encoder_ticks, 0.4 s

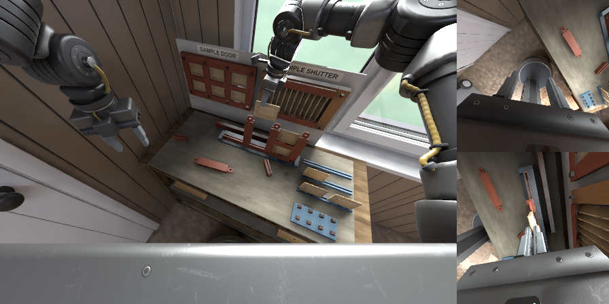R joints 111 13 -114 69 -70 27 -97, 644 -141 326, 6 13 -99, 91 -42 0, 5. L joints 136 41 -113 137 -71 29 21, 379 259 389, 0 0 -100, 29 -96 0, 56. Torso joints 762. Base. Head 0 54. Camera 123 0 708, 58 0 -81, 0 -100 0
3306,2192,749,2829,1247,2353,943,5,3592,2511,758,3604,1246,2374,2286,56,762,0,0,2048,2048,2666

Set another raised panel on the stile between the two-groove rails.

3275,2206,754,2852,1273,2315,958,0,3592,2511,758,3604,1246,2374,2285,56,762,0,0,2048,2049,2666
